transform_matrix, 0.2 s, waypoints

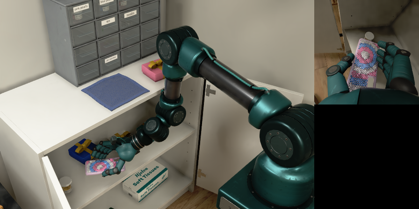R 192 -597 587, 67 -48 -57, -36 -88 32, 59, tips 0 -43 145, 35 34 147, 12 34 147, -12 34 147, -35 41 147. Camera 729 241 1542, -57 -58 -57, -72 70 0
matrix: 0.649 -0.361 0.670 0.192 0.009 -0.877 -0.481 -0.597 0.761 0.319 -0.566 0.587; gripper: 0.059; thumb: 0.000 -0.043 0.145; index: 0.035 0.034 0.147; middle: 0.012 0.034 0.147; ring: -0.012 0.034 0.147; little: -0.035 0.041 0.147

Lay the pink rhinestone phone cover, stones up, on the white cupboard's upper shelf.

matrix: 0.652 -0.363 0.665 0.186 0.008 -0.874 -0.485 -0.640 0.758 0.322 -0.567 0.551; gripper: 0.056; thumb: 0.000 -0.040 0.145; index: 0.035 0.035 0.147; middle: 0.012 0.035 0.147; ring: -0.012 0.035 0.147; little: -0.035 0.036 0.147
